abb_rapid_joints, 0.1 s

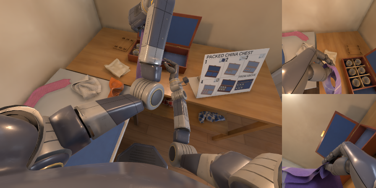R joints -34 19 37 66 124 -26 -37, 647 -50 999, 53 81 23, 84 -55 0, 0, tips 15 42 125, 27 48 125, 7 50 125, -10 43 56, -22 42 51. L joints -40 75 24 68 -66 -104 94, 629 87 1210, 59 -16 -79, -2 -98 19, 0, tips 16 -53 119, 26 -58 126, 4 -46 121, -10 -43 56, -22 -41 51. Torso joints 631. Base. Head 9 59. Camera 101 10 1477, 51 8 -86, 16 -99 0
T_ROB_R: MoveAbsJ [-34.3,19.1,36.8,66.0,124.1,-26.3,-37.0], vmax, fine, tool0;
T_ROB_R: g_MoveTo 0.0;
T_ROB_R: Set_thumb [15.3,41.8,124.9];
T_ROB_R: Set_index [26.7,47.9,125.0];
T_ROB_R: Set_middle [6.8,49.6,125.4];
T_ROB_R: Set_ring [-10.0,42.5,56.0];
T_ROB_R: Set_little [-21.8,41.8,50.6];
T_ROB_L: MoveAbsJ [-39.7,75.5,23.5,67.6,-66.5,-104.3,94.1], vmax, fine, tool0;
T_ROB_L: g_MoveTo 0.0;
T_ROB_L: Set_thumb [16.4,-53.3,119.4];
T_ROB_L: Set_index [26.0,-57.8,126.0];
T_ROB_L: Set_middle [3.9,-45.5,120.8];
T_ROB_L: Set_ring [-10.1,-43.1,55.9];
T_ROB_L: Set_little [-21.7,-41.5,51.3];
Set_torso [631.3];
Set_base [0.0,0.0,0.0];
Set_head [9.0,58.7];

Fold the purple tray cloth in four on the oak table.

T_ROB_R: MoveAbsJ [-31.0,17.8,32.6,69.2,117.3,-23.5,-29.5], vmax, fine, tool0;
T_ROB_R: g_MoveTo 0.2;
T_ROB_R: Set_thumb [18.2,72.7,109.9];
T_ROB_R: Set_index [19.2,35.3,119.1];
T_ROB_R: Set_middle [4.8,35.3,116.7];
T_ROB_R: Set_ring [-10.2,42.8,55.8];
T_ROB_R: Set_little [-21.4,41.9,50.5];
T_ROB_L: MoveAbsJ [-39.3,75.3,23.0,67.3,-66.4,-104.1,91.6], vmax, fine, tool0;
T_ROB_L: Set_thumb [18.5,-68.7,110.7];
T_ROB_L: Set_index [20.8,-40.5,118.4];
T_ROB_L: Set_middle [4.8,-41.5,118.3];
T_ROB_L: Set_ring [-10.6,-42.7,56.1];
T_ROB_L: Set_little [-21.3,-41.5,51.4];
Set_base [0.0,-0.2,0.0];
